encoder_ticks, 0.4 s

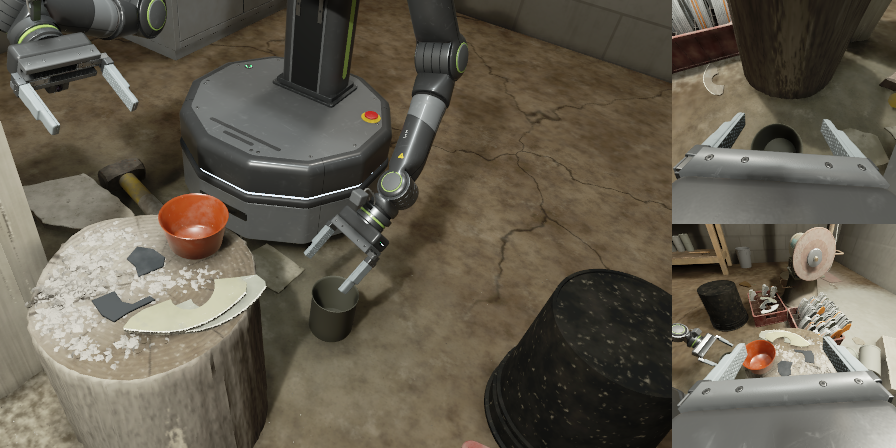R joints 33 -7 83 55 -83 115, 588 57 532, 17 89 -41, 98 -15 9, 110. L joints -22 17 76 -90 24 -94, 338 334 174, 73 -25 -64, -40 -91 -9, 110. Torso joints 304. Camera 1027 672 989, -67 -32 -67, -52 85 11
2418,1969,2988,2676,1106,3355,110,1802,2246,2909,1020,2326,980,110,304

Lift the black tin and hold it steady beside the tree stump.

2361,1995,2990,2737,1125,3305,110,1794,2249,2878,1024,2330,997,110,304
